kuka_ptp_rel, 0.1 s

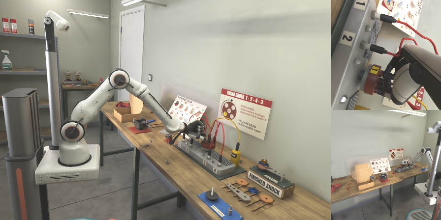R joints 0 34 102 -25 -38 -37, 864 55 134, 86 -30 -41, 36 93 6, 0, tips 18 51 151, 26 81 156, 9 63 93, -14 59 82, -31 57 74. Torso joints 519. Base. Camera 229 -1130 681, 26 93 -27, 96 -25 8

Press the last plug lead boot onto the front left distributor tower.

GRIP(13.1)
SET_thumb({thumb_x 0.8, thumb_y -3.9, thumb_z 1.3})
SET_index({index_x -0.1, index_y 4.0, index_z 1.1})
SET_middle({middle_x 0.4, middle_y 0.2, middle_z 1.2})
SET_ring({ring_x 0.1, ring_y -1.0, ring_z 1.1})
SET_little({little_x -0.3, little_y -1.1, little_z 1.0})
